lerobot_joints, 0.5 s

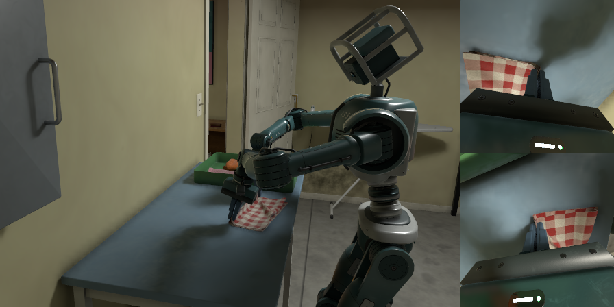R joints 79 38 -95 108 -102 81 -13, 415 -126 28, 0 1 -100, -100 9 0, 3. L joints 80 39 -97 110 -115 75 -21, 459 128 32, 24 -2 -97, 96 -10 25, 4. Torso joints 459. Base. Camera 188 1324 561, 22 -94 -25, -97 -23 2
{"right_j1.pos": 79.5, "right_j2.pos": 37.7, "right_j3.pos": -95.5, "right_j4.pos": 108.0, "right_j5.pos": -101.6, "right_j6.pos": 80.9, "right_j7.pos": -13.2, "right_grip.pos": 2, "left_j1.pos": 80.1, "left_j2.pos": 38.9, "left_j3.pos": -96.9, "left_j4.pos": 109.7, "left_j5.pos": -115.4, "left_j6.pos": 75.1, "left_j7.pos": -20.6, "left_grip.pos": 3, "t1.pos": 458.7, "forward.pos": 0.0, "left.pos": 0.0, "turn_left.pos": 0.0}

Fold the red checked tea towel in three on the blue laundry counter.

{"right_j1.pos": 79.2, "right_j2.pos": 36.7, "right_j3.pos": -95.2, "right_j4.pos": 104.0, "right_j5.pos": -101.0, "right_j6.pos": 80.5, "right_j7.pos": -16.2, "right_grip.pos": 0, "left_j1.pos": 80.1, "left_j2.pos": 38.9, "left_j3.pos": -96.9, "left_j4.pos": 109.7, "left_j5.pos": -115.4, "left_j6.pos": 75.1, "left_j7.pos": -20.6, "left_grip.pos": 6, "t1.pos": 458.7, "forward.pos": 0.0, "left.pos": 0.0, "turn_left.pos": 0.0}
